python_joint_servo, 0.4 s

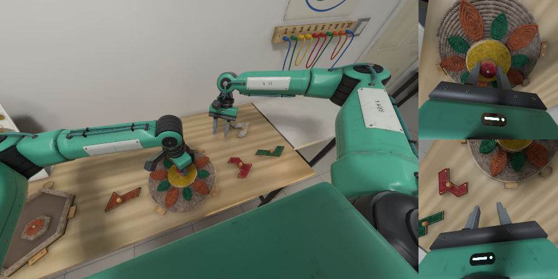R joints 98 49 -103 105 -67 82 -92, 520 -213 898, -28 21 -94, 59 81 0, 40. L joints 83 18 -91 117 83 -90 31, 420 -12 859, 0 0 -100, 92 38 0, 38. Torso joints 555. Base. Camera 129 -27 1343, 62 -22 -75, -33 -94 0
right.servo_j([1.703, 0.864, -1.795, 1.824, -1.164, 1.430, -1.612])
right.gripper.move(0.040)
left.servo_j([1.452, 0.320, -1.584, 2.042, 1.446, -1.578, 0.546])
left.gripper.move(0.038)
torso.move(0.555)
base.move(0.000, 0.000, 0.000)

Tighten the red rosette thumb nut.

left.servo_j([1.477, 0.318, -1.610, 2.041, 1.460, -1.552, -0.333])
left.gripper.move(0.020)
